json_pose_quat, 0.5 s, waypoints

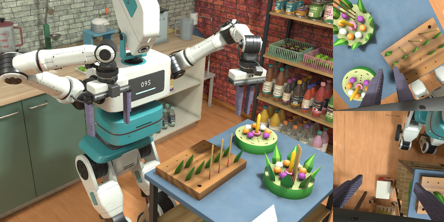R 303 -277 1107, 0 0 -100, 0 100 0, 128. L 492 186 1091, 0 1 -100, -37 -93 0, 26. Base. Camera 1262 -897 1752, -66 60 -46, 66 75 3
{"right": {"position": [0.303, -0.277, 1.107], "rotation": [0.000, 0.000, 1.000, 0.000], "gripper": 0.128}, "left": {"position": [0.492, 0.186, 1.091], "rotation": [0.003, -0.982, 0.189, 0.003], "gripper": 0.026}, "base": [0.000, 0.000, 0.000]}

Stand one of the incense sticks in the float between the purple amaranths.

{"left": {"position": [0.510, 0.122, 1.050], "rotation": [0.001, -0.999, -0.036, 0.002]}}
